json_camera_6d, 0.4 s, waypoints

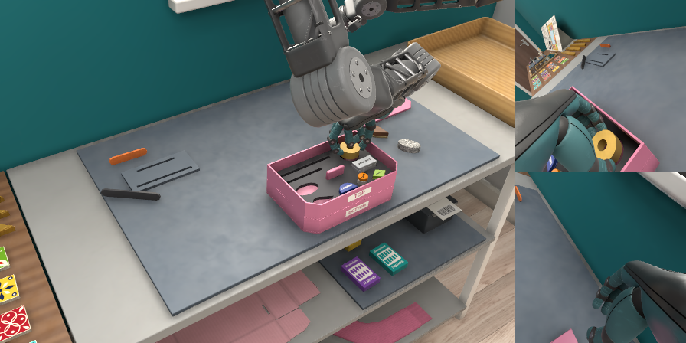R 154 -267 1370, 0 77 64, -89 -29 35, 25, tips 15 26 124, 23 66 125, 6 67 125, -10 40 66. L 206 -56 1182, -1 76 65, 98 -12 16, 37, tips 15 -21 124, 24 -74 125, 6 -73 125, -10 -43 56. Base. Camera 1560, 0 -77 -64
{"right": {"position": [0.154, -0.267, 1.370], "rotation": [-0.450, 0.568, -0.689, -0.893, -0.289, 0.345], "gripper": 0.025, "thumb": [0.015, 0.026, 0.124], "index": [0.023, 0.066, 0.125], "middle": [0.006, 0.067, 0.125], "ring": [-0.010, 0.040, 0.066]}, "left": {"position": [0.206, -0.056, 1.182], "rotation": [-0.203, -0.635, 0.746, 0.979, -0.122, 0.162], "gripper": 0.037, "thumb": [0.015, -0.021, 0.124], "index": [0.024, -0.074, 0.125], "middle": [0.006, -0.073, 0.125], "ring": [-0.010, -0.043, 0.056]}, "base": [0.000, 0.000, 0.000]}

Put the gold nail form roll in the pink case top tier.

{"right": {"position": [0.154, -0.267, 1.370], "rotation": [-0.450, 0.568, -0.689, -0.893, -0.289, 0.345], "gripper": 0.026, "thumb": [0.015, 0.026, 0.124], "index": [0.023, 0.066, 0.126], "middle": [0.006, 0.067, 0.125], "ring": [-0.010, 0.040, 0.065]}, "left": {"position": [0.207, -0.054, 1.183], "rotation": [-0.205, -0.626, 0.752, 0.979, -0.127, 0.161], "gripper": 0.022, "thumb": [0.016, -0.033, 0.122], "index": [0.023, -0.067, 0.124], "middle": [0.006, -0.068, 0.124], "ring": [-0.010, -0.042, 0.056]}, "base": [0.000, 0.000, 0.000]}
